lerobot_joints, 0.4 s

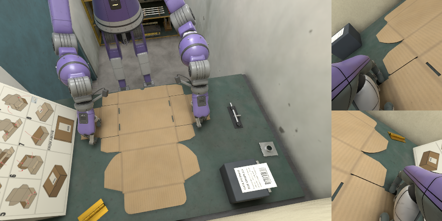R joints 47 13 -23 70 5 -72 35, 587 -188 863, -8 3 -100, 95 -29 -9, 28, tips 16 17 106, 16 78 107, 6 44 75, -10 40 66. L joints 57 19 -26 53 29 -59 4, 622 236 863, -9 1 -100, -99 8 9, 28, tips 16 -17 106, 16 -78 107, 6 -44 75, -10 -41 66. Torso joints 516. Base. Camera 977 33 1557, -52 11 -85, 24 97 -3
{"right_j1.pos": 47.2, "right_j2.pos": 12.8, "right_j3.pos": -23.3, "right_j4.pos": 70.0, "right_j5.pos": 5.4, "right_j6.pos": -71.6, "right_j7.pos": 35.3, "right_grip.pos": 30, "right_thumb_x.pos": 15.8, "right_thumb_y.pos": 17.4, "right_thumb_z.pos": 106.4, "right_index_x.pos": 15.9, "right_index_y.pos": 77.5, "right_index_z.pos": 107.5, "right_middle_x.pos": 5.9, "right_middle_y.pos": 43.9, "right_middle_z.pos": 74.5, "right_ring_x.pos": -10.1, "right_ring_y.pos": 40.3, "right_ring_z.pos": 65.8, "left_j1.pos": 56.6, "left_j2.pos": 18.9, "left_j3.pos": -26.0, "left_j4.pos": 52.9, "left_j5.pos": 28.8, "left_j6.pos": -58.5, "left_j7.pos": 3.7, "left_grip.pos": 29, "left_thumb_x.pos": 15.7, "left_thumb_y.pos": -17.3, "left_thumb_z.pos": 106.4, "left_index_x.pos": 15.9, "left_index_y.pos": -77.7, "left_index_z.pos": 107.4, "left_middle_x.pos": 6.2, "left_middle_y.pos": -43.5, "left_middle_z.pos": 74.5, "left_ring_x.pos": -9.6, "left_ring_y.pos": -40.5, "left_ring_z.pos": 66.1, "t1.pos": 516.3, "forward.pos": 0.0, "left.pos": 0.0, "turn_left.pos": 0.0}

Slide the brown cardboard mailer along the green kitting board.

{"right_j1.pos": 37.8, "right_j2.pos": 15.3, "right_j3.pos": -23.1, "right_j4.pos": 86.2, "right_j5.pos": 4.2, "right_j6.pos": -79.2, "right_j7.pos": 38.0, "right_grip.pos": 29, "right_thumb_x.pos": 15.7, "right_thumb_y.pos": 17.1, "right_thumb_z.pos": 106.3, "right_index_x.pos": 15.3, "right_index_y.pos": 76.9, "right_index_z.pos": 108.6, "right_middle_x.pos": 5.9, "right_middle_y.pos": 43.9, "right_middle_z.pos": 74.6, "right_ring_x.pos": -10.1, "right_ring_y.pos": 39.6, "right_ring_z.pos": 65.8, "left_j1.pos": 44.9, "left_j2.pos": 25.3, "left_j3.pos": -24.1, "left_j4.pos": 73.7, "left_j5.pos": 28.2, "left_j6.pos": -65.4, "left_j7.pos": 9.9, "left_grip.pos": 29, "left_thumb_x.pos": 15.6, "left_thumb_y.pos": -17.3, "left_thumb_z.pos": 106.3, "left_index_x.pos": 15.9, "left_index_y.pos": -76.5, "left_index_z.pos": 109.1, "left_middle_x.pos": 5.5, "left_middle_y.pos": -43.5, "left_middle_z.pos": 74.1, "left_ring_x.pos": -9.7, "left_ring_y.pos": -40.8, "left_ring_z.pos": 65.8, "t1.pos": 515.6, "forward.pos": -0.2, "left.pos": 0.2, "turn_left.pos": 0.0}
